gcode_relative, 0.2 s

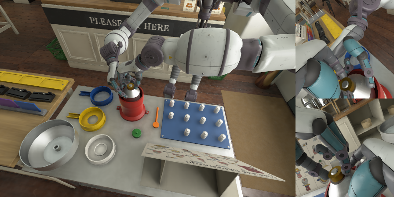R 574 -235 171, 12 86 -50, 99 -13 1, 49, tips 25 12 153, 23 106 155, 9 55 79. L 578 -227 212, 0 0 -100, -8 100 0, 17, tips 21 -31 154, 23 -82 155, 9 -55 93. Camera 1017 26 712, -60 -22 -77, -37 93 3

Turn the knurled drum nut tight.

T1 G91 G1 X0.0 Y0.0 Z0.0 A0.0 B0.0 C0.0 S33.4
T2 G91 G1 X0.0 Y0.0 Z0.0 A0.0 B0.0 C0.0 S0.4
T2 M100 (thumb) 0.1 -8.7 -2.0
T2 M100 (index) 1.6 7.5 -2.7
T2 M100 (middle) 0.0 1.1 -4.0
